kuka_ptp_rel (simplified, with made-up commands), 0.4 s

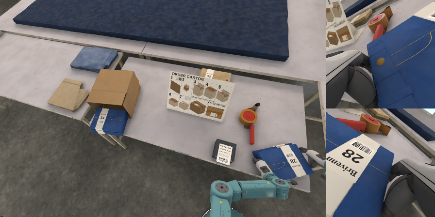R joints 19 38 -10 88 53 -59 -3, 516 -336 790, -4 20 -98, 98 18 0, 63, tips 9 9 124, 17 88 125, 4 86 125. L joints 57 -6 -90 77 11 -87 112, 456 -105 784, 7 -19 -98, -93 -35 0, 63, tips 8 -9 124, 18 -87 125, 4 -86 125. Torso joints 308. Base. Camera 264 349 1850, 48 13 -87, 7 -99 -11

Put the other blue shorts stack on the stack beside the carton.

R: PTP_REL {A1 0.29, A2 0.82, A3 0.43, A4 2.00, A5 0.12, A6 -1.76, A7 1.50}
R: GRIP(65.2)
R: SET_thumb({thumb_x 4.3, thumb_y -1.6, thumb_z -0.5})
R: SET_index({index_x 3.0, index_y -1.2, index_z -0.4})
L: PTP_REL {A1 0.75, A2 0.24, A3 1.08, A4 2.15, A5 0.57, A6 -2.11, A7 -0.72}
L: GRIP(64.9)
L: SET_thumb({thumb_x 6.4, thumb_y 1.0, thumb_z -0.6})
L: SET_index({index_x 1.8, index_y 0.3, index_z -0.5})
